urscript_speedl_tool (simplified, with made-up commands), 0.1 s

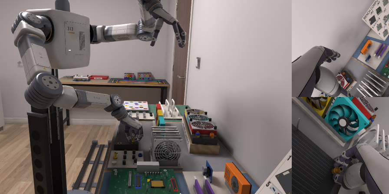R -46 450 997, 0 100 0, 99 0 17, 11, tips 14 32 124, 25 59 126, 7 57 125, -10 40 63, -21 39 57. L 81 -16 882, 0 100 0, -92 0 39, 96, tips 15 12 123, 21 -106 124, 4 -106 125, -13 -107 122, -28 -104 102. Base. Camera 1299, 1 22 97, 100 -3 0

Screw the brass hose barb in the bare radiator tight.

right: speedl(in_tool([0.001, 0.002, 0.007, -0.01, 0.00, 1.57]), a=5)
right: rq_move(255)
right: set_thumb([0.000, 0.000, 0.000])
right: set_index([0.000, 0.000, 0.000])
right: set_middle([0.000, 0.000, 0.000])
right: set_ring([0.000, 0.000, 0.000])
right: set_little([0.000, 0.000, 0.000])
left: speedl(in_tool([0.000, 0.000, 0.000, 0.00, 0.00, 0.00]), a=5)
left: rq_move(0)
left: set_thumb([0.000, 0.000, 0.000])
left: set_index([0.000, 0.000, 0.000])
left: set_middle([0.000, 0.000, 0.000])
left: set_ring([0.000, 0.000, 0.000])
left: set_little([0.000, 0.000, 0.000])
set_base([0.000, 0.000, 0.00])
